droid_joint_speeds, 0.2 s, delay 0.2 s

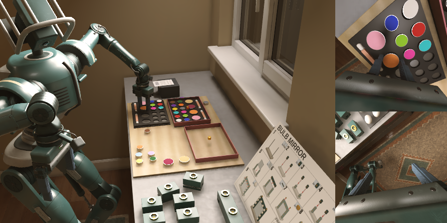R joints 26 100 -6 111 -74 105 -159, 321 -451 319, 0 0 -100, 0 -100 0, 110. L joints 53 102 -87 115 -98 57 -100, 260 487 38, -1 0 -100, 90 -44 -1, 43. Torso joints 372. Base. Camera 754 -1053 878, -20 86 -48, 98 21 -3

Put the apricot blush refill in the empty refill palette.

[0.00, 0.00, 0.00, 0.00, 0.00, 0.00, 0.00, 0.00, 0.00, 0.01, 0.01, 0.01, 0.01, 0.01, 0.00, 0.48, 0.000, 0.000, 0.000, 0.00]
